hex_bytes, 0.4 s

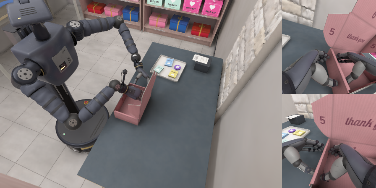R -8 944 734, 21 81 54, 91 4 -41, 82, tips 15 -2 124, 21 94 125, 4 95 125, -13 95 122, -28 95 107. L 8 931 767, -30 53 -79, -94 -4 33, 81, tips 15 1 124, 21 -95 125, 4 -94 125, -12 -94 121, -28 -96 107. Base. Camera 987, 1 80 60, 100 -1 0

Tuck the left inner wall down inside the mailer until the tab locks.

8008008008008008004EA80080C80280080080080080080080080080080080080080080080080080080050080080080080180E80080080080080080080080080080089B8007FC
